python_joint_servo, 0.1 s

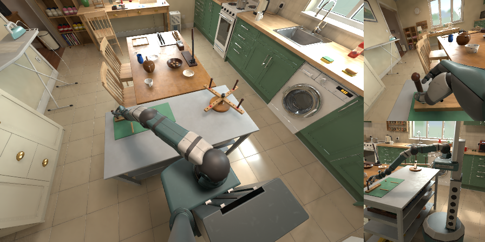R joints -29 87 48 -15 65, 765 427 96, 24 75 -61, 95 -31 0, 16, tips 15 25 124, 16 69 126, 6 43 74. Torso joints 729. Base. Head -22 57. Camera 5 147 907, 50 -21 -84, -38 -93 0
arm.servo_j([-0.500, 1.515, 0.830, -0.262, 1.136])
arm.gripper.move(0.016)
arm.move_thumb(0.015, 0.025, 0.124)
arm.move_index(0.016, 0.069, 0.126)
arm.move_middle(0.006, 0.043, 0.074)
torso.move(0.729)
base.move(0.000, 0.000, 0.000)
head.move(-0.389, 0.995)

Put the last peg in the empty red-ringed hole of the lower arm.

arm.servo_j([-0.503, 1.529, 0.805, -0.255, 1.134])
arm.gripper.move(0.009)
arm.move_thumb(0.015, 0.029, 0.124)
arm.move_index(0.015, 0.064, 0.126)
head.move(-0.387, 0.995)
